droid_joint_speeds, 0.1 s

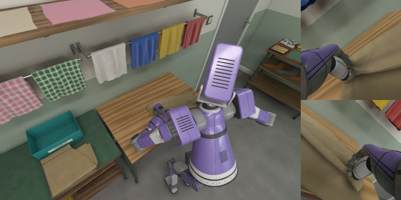R joints -17 56 1 136 -5 -37 56, 364 -266 34, 33 3 -94, 94 10 33, 0, tips 18 43 123, 24 60 127, 4 56 125, -13 54 122. L joints 47 40 -65 128 -19 -85 76, 436 104 35, 33 4 -94, -94 -10 -33, 0, tips 12 -45 122, 21 -59 126, 3 -60 126, -13 -55 122. Torso joints 437. Base. Camera -235 481 1052, 60 -27 -75, -39 -92 2

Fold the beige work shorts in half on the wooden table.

[0.09, 0.18, -0.04, 0.06, 0.25, -0.20, -0.01, 0.85, -0.009, -0.054, 0.004, -0.006, 0.034, -0.007, 0.002, 0.046, 0.002, 0.000, 0.041, -0.001, 0.05, -0.02, 0.12, 0.01, 0.40, -0.08, -0.11, 0.85, 0.006, 0.053, 0.006, -0.001, -0.034, -0.003, 0.002, -0.031, -0.001, 0.000, -0.034, -0.005, 0.000, 0.000, 0.000, 0.00]
